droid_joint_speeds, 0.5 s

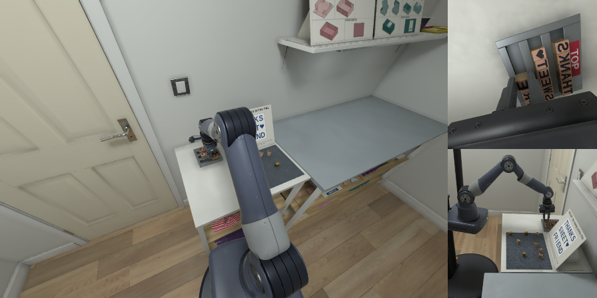R joints -13 54 63 0 57 -91, 626 132 58, 8 2 -100, 97 23 8, 21. Torso joints 475. Base. Camera 22 141 702, 70 -11 -70, -16 -99 0

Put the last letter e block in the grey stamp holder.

[0.00, 0.04, -0.01, 0.00, 0.00, 0.00, 1.00, 0.000, 0.000, 0.000, 0.000]
